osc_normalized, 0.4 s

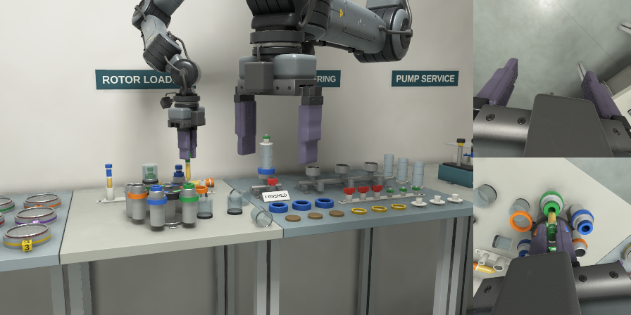R 234 -214 202, 0 -1 -100, 98 19 0, 15. L 505 294 301, 0 0 -100, 0 -100 0, 94. Base. Camera 957 655 394, -71 -68 -18, -69 72 0

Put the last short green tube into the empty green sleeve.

[0.000, -0.001, -0.185, -0.006, -0.012, 0.001, 0.79, 0.000, 0.000, 0.000, 0.000, 0.000, 0.000, -1.00, 0.000, 0.000, 0.000]
